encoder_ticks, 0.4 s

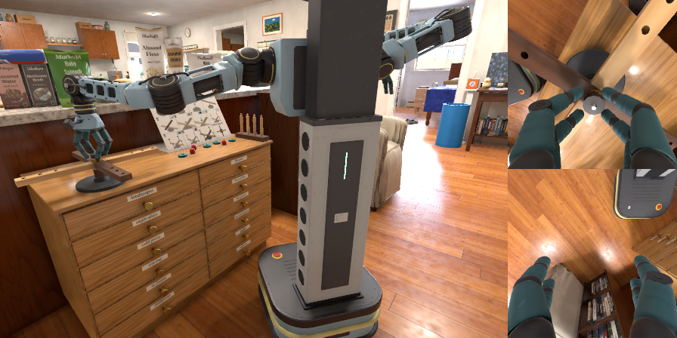R joints 34 119 -29 122 115 -85 -75, 322 -426 932, 0 0 -100, 0 100 0, 112, tips 19 -66 131, 19 66 131, -19 66 131, -19 -66 131. L joints -53 62 77 59 65 -98 -169, 124 763 797, -1 0 -100, 35 94 0, 24, tips 19 20 131, 19 -20 131, -19 -20 131, -19 21 131. Torso joints 566. Base. Camera -847 417 1036, 92 -19 -34, -21 -98 -3
2440,3403,1715,3438,3353,1084,1200,112,19,-66,131,19,66,131,-19,66,131,-19,-66,131,1445,2751,2924,2725,2784,928,126,24,19,20,131,19,-20,131,-19,-20,131,-19,21,131,566,0,0,2048

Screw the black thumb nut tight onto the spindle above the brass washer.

2441,3404,1715,3438,3353,1085,1199,112,19,-66,131,19,66,131,-19,66,131,-19,-66,131,1474,2750,2921,2723,2758,918,373,24,19,20,131,19,-20,132,-19,-20,131,-19,21,131,566,0,0,2048
